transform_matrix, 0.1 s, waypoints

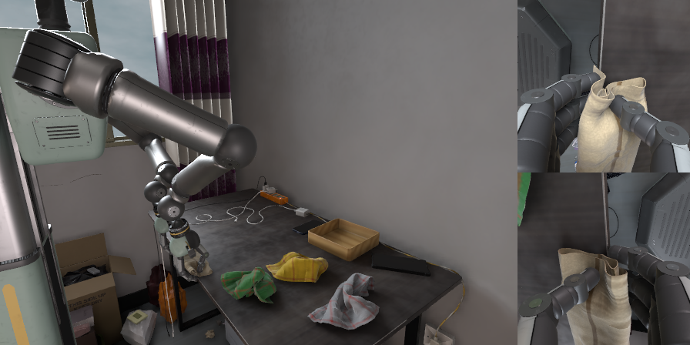R 314 -50 744, 23 3 -97, -97 -11 -23, 9, tips 0 -13 143, 23 13 146, 0 13 147, -23 14 147. L 294 143 744, 22 2 -98, 97 10 22, 11, tips 0 15 143, 23 -12 147, 0 -14 146, -23 -14 147. Base. Camera 146 -873 1255, 43 87 -23, 89 -45 -4
right matrix: 0.112 -0.967 0.227 0.314 -0.994 -0.109 0.028 -0.050 -0.003 -0.228 -0.974 0.744; gripper: 0.009; thumb: 0.000 -0.013 0.143; index: 0.023 0.013 0.146; middle: 0.000 0.013 0.147; ring: -0.023 0.014 0.147
left matrix: -0.102 0.970 0.221 0.294 0.995 0.101 0.018 0.143 -0.005 0.222 -0.975 0.744; gripper: 0.011; thumb: 0.000 0.015 0.143; index: 0.023 -0.012 0.147; middle: 0.000 -0.014 0.146; ring: -0.023 -0.014 0.147
base: 0.000 0.000 0.000

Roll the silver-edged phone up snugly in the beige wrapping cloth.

right matrix: 0.111 -0.965 0.236 0.314 -0.994 -0.107 0.031 -0.050 -0.005 -0.238 -0.971 0.744; gripper: 0.001; thumb: 0.000 -0.007 0.141; index: 0.023 0.009 0.145; middle: 0.000 0.008 0.145; ring: -0.023 0.008 0.145
left matrix: -0.102 0.967 0.235 0.296 0.995 0.099 0.024 0.142 0.000 0.236 -0.972 0.744; gripper: 0.002; thumb: 0.000 0.008 0.141; index: 0.023 -0.006 0.145; middle: 0.000 -0.009 0.145; ring: -0.023 -0.007 0.145
base: 0.001 0.000 0.000
